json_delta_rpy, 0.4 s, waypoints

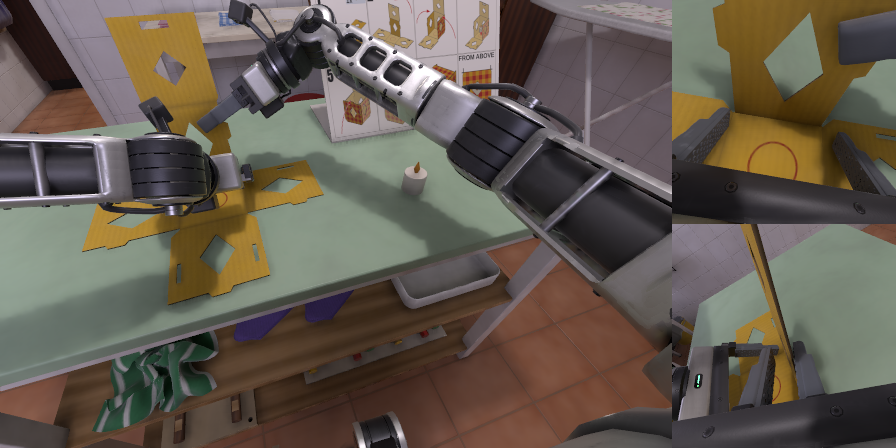R 578 76 104, -3 87 -48, 97 -9 -21, 21. L 535 97 17, 77 5 -64, 7 -100 0, 110. Base. Camera 118 -19 313, 67 -16 -72, -23 -97 0

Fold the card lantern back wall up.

{"right": {"position": {"x": -15.9, "y": -3.4, "z": -3.4}, "rotation": {"roll": -6.0, "pitch": -10.7, "yaw": 10.8}, "grip": 0.08}, "left": {"position": {"x": 0.1, "y": -0.2, "z": -1.8}, "rotation": {"roll": 0.0, "pitch": 0.3, "yaw": -0.1}}}
